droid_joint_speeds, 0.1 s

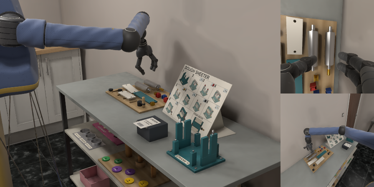R joints 81 9 -80 79 -84 -19 143, 866 164 151, 21 15 -97, 94 22 24, 52, tips 0 -37 176, 15 37 178, -15 37 178. Torso joints 749. Base. Camera 195 -2004 812, 26 90 -34, 96 -28 -3

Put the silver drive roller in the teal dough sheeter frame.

[0.19, -0.27, -0.34, -0.42, 0.01, 0.32, -0.04, 0.66, 0.000, 0.000, 0.000, 0.000, 0.000, 0.000, 0.000, 0.000, 0.000, -0.016, 0.000, 0.000, 0.00]
